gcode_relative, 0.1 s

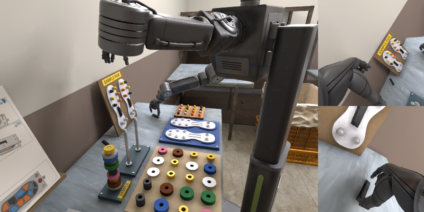R 579 -57 30, 0 0 -100, 99 -13 0, 39, tips 13 4 104, 13 75 105, 5 36 62, -9 34 55, -18 33 50. L 431 301 435, 0 0 -100, -100 0 0, 81, tips 13 10 103, 18 -89 104, 3 -90 105, -11 -90 102, -24 -88 86. Base. Camera -195 779 572, 61 -69 -40, -76 -65 -3

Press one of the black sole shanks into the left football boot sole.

T1 G91 G1 X0.0 Y0.0 Z0.0 A0.0 B0.0 C0.0 S38.6
